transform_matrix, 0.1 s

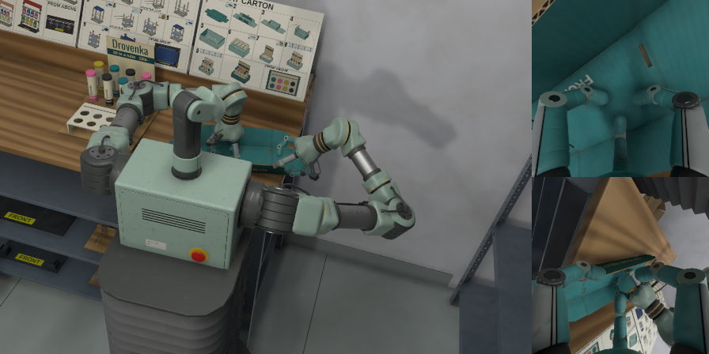R 412 -174 101, 0 71 -70, 0 70 71, 44, tips 0 -30 132, 26 15 132, -26 15 132. L 506 8 7, 0 0 -100, -18 98 0, 37, tips 0 26 133, 23 -13 132, -22 -13 132. Base. Camera -884 -283 1232, 73 8 -68, 20 -97 11
right matrix: -1.000 -0.005 0.000 0.412 -0.003 0.705 0.709 -0.174 -0.004 0.709 -0.705 0.101; gripper: 0.044; thumb: 0.000 -0.030 0.132; index: 0.026 0.015 0.132; middle: -0.026 0.015 0.132
left matrix: -0.984 -0.175 -0.001 0.506 -0.175 0.984 0.002 0.008 0.001 0.002 -1.000 0.007; gripper: 0.037; thumb: 0.000 0.026 0.133; index: 0.023 -0.013 0.132; middle: -0.022 -0.013 0.132
base: 0.000 0.000 0.000

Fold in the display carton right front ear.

right matrix: -0.994 -0.078 -0.074 0.423 -0.108 0.700 0.706 -0.173 -0.003 0.710 -0.704 0.097
left matrix: -0.974 -0.225 -0.004 0.503 -0.225 0.974 -0.004 0.013 0.005 -0.003 -1.000 -0.001; index: 0.023 -0.013 0.133; middle: -0.023 -0.013 0.132
